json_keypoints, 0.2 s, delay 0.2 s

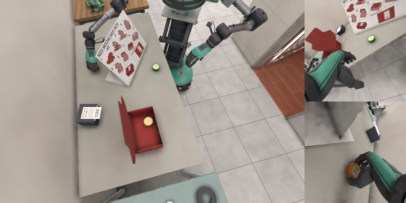R 637 -464 797, 15 -25 -96, 82 57 -2, 50, tips 15 15 124, 21 80 125, 4 80 125, -13 73 121, -28 76 109. L 455 220 936, 1 0 -100, -63 78 0, 80, tips 14 0 124, 21 -94 126, 4 -95 126, -12 -95 121, -27 -94 108. Base. Camera 1094 213 1639, -37 -18 -91, -37 93 -3
{"right": {"points": [619.0, -434.1, 912.1, 608.6, -483.6, 797.8, 666.1, -443.6, 796.6], "thumb": [15.5, 14.8, 124.4], "index": [20.8, 80.0, 125.4], "middle": [3.7, 79.8, 125.5], "ring": [-12.6, 73.4, 121.4], "little": [-27.8, 75.6, 109.1]}, "left": {"points": [454.1, 219.7, 1055.7, 423.4, 259.0, 935.7, 486.3, 181.3, 935.8], "thumb": [14.5, 0.4, 124.4], "index": [21.1, -94.3, 125.6], "middle": [3.5, -94.6, 125.7], "ring": [-12.3, -94.9, 121.5], "little": [-27.5, -93.7, 107.5]}, "base": [0.0, 0.0, 0.000]}

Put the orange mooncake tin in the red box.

{"right": {"points": [619.3, -434.6, 946.0, 615.7, -479.5, 831.4, 660.5, -447.8, 830.7], "thumb": [16.3, 33.9, 121.4], "index": [20.7, 66.1, 123.3], "middle": [3.9, 70.5, 124.2], "ring": [-12.6, 71.8, 121.4], "little": [-27.8, 74.1, 109.1]}, "left": {"points": [454.2, 219.7, 1055.8, 423.5, 258.9, 935.7, 486.3, 181.3, 935.8], "thumb": [14.5, 0.3, 124.4], "index": [21.3, -93.9, 125.8], "middle": [3.6, -94.8, 125.7], "ring": [-12.0, -95.2, 121.4], "little": [-27.8, -95.7, 107.3]}, "base": [0.0, 0.1, 0.000]}
